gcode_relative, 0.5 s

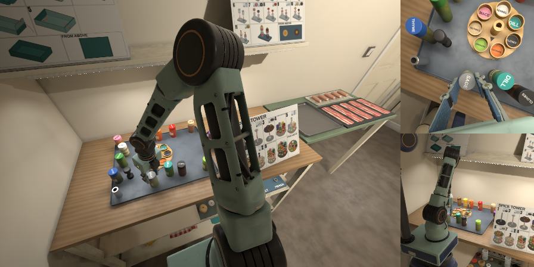R 444 185 948, 14 10 -99, 57 -82 0, 42. Base. Head -20 43. Camera -2 107 1576, 69 -25 -68, -35 -94 0

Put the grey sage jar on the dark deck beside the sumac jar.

G91 G1 X8.7 Y-15.3 Z75.5 A0.1 B0.3 C-0.8 S33.3
